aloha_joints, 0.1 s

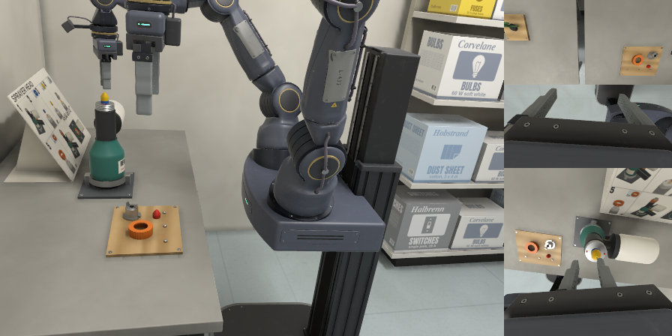R joints -12 38 4 59 -22 88 -1, 567 -160 323, 1 0 -100, 31 -95 0, 32. L joints 6 6 -4 70 -20 100 -13, 397 392 435, 0 0 -100, 0 -100 0, 110. Torso joints 501. Base. Camera 334 1027 595, -15 -91 -39, -99 12 10
[0.098, 0.107, -0.066, 1.226, -0.343, 1.740, -0.234, 1.00, -0.212, 0.669, 0.063, 1.030, -0.377, 1.533, -0.024, 0.29, 0.501, 0.000, 0.000, 0.000]

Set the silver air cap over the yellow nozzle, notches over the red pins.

[0.098, 0.108, -0.066, 1.224, -0.343, 1.741, -0.234, 1.00, -0.274, 0.656, 0.056, 1.146, -0.370, 1.459, 0.173, 0.33, 0.501, 0.000, 0.000, 0.000]
